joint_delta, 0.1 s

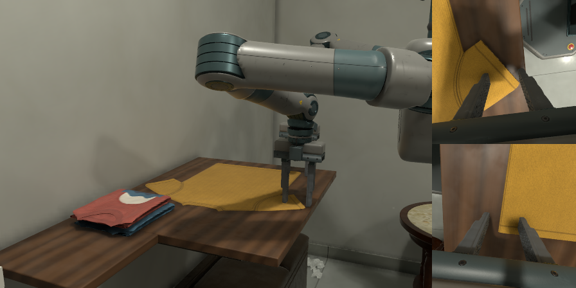R joints 108 34 -126 131 -98 61 5, 449 -165 14, 2 0 -100, 100 1 2, 55. L joints 99 31 -117 142 -104 71 23, 372 127 15, 2 0 -100, -100 0 -2, 55. Torso joints 692. Base. Camera 100 1191 403, 43 -88 -21, -90 -44 -1

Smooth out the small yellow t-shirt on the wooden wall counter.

R497499499499497499501500 L497498499499497500502500 B500500500
